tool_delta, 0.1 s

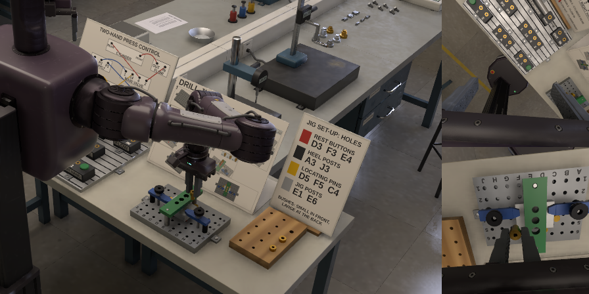R 17 1143 1439, 1 100 0, -80 0 60, 17. L -411 820 1695, 0 100 0, 99 0 14, 110. Base. Camera 1274, 5 57 82, 100 -8 0

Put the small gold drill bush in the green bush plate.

R519532503500500500492 L500500500 B500500500
